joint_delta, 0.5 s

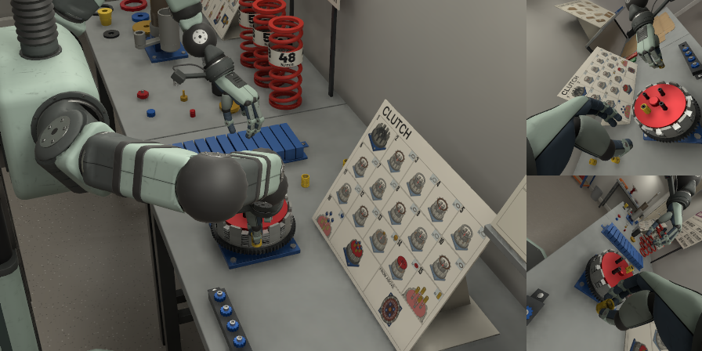R joints 124 62 36 129 27 -8 -104, 368 -176 121, 0 -1 -100, 25 97 -1, 11, tips 13 27 104, 20 51 106, 5 51 105, -8 35 48. L joints 142 -10 -13 128 -54 10 -46, 420 70 192, -2 -18 -98, -64 76 -12, 30, tips 12 -18 104, 20 -61 106, 6 -61 105, -8 -34 55. Torso joints 699. Base. Camera 7 -1276 1054, 27 78 -57, 94 -33 -1

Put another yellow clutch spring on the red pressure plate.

R466274615498452577728489t502514495i498492498m500493497r499501499 L501499501501500501500499t500500500i500500500m500501500r500500500 B500500500
